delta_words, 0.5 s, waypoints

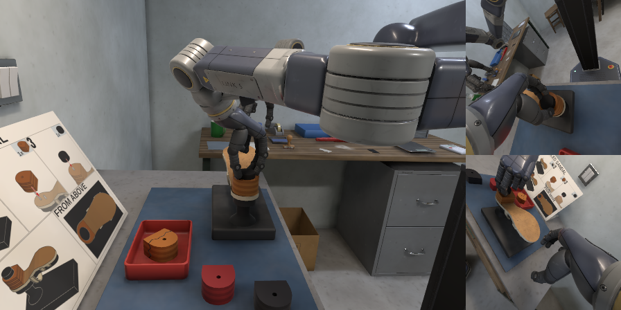R 76 174 842, 0 100 0, -84 0 -54, 66, tips 15 6 124, 24 87 125, 6 87 125, -10 40 66, -21 39 60. L 37 218 582, 0 100 1, -79 1 -61, 29, tips 20 -23 124, 25 -68 126, 6 -66 125, -10 -43 56, -22 -41 51. Base. Camera 1252, 1 31 95, 100 -4 0

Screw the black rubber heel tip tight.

R up 1 near 1 open 1t500499500i500500500m500500500l500500500 L right 1 near 3 cw 26 close 15t496466487i497520494m499518491r500500500l500500500 B500500500
